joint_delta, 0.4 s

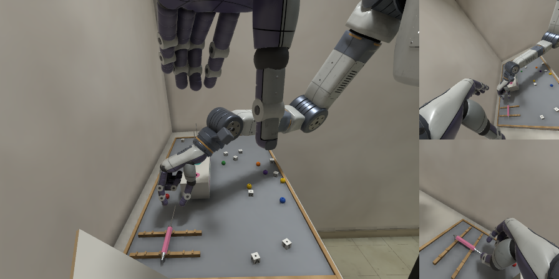R joints 20 17 -33 92 17 -48 32, 602 -54 84, 17 34 -93, 97 12 22, 13, tips 15 27 125, 15 67 125, 6 44 74, -9 40 66, -22 39 60. L joints 42 49 -24 120 88 -75 -15, 479 151 363, 11 -23 -97, -40 88 -26, 96, tips 15 12 123, 21 -106 124, 4 -106 125, -13 -107 122, -28 -104 102. Torso joints 851. Base. Camera 493 349 408, 3 -92 -39, -100 -1 -7

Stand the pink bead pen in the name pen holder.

R484464516414596653504499t501500500i500500500m500499500r500500500l500500499 B500500500
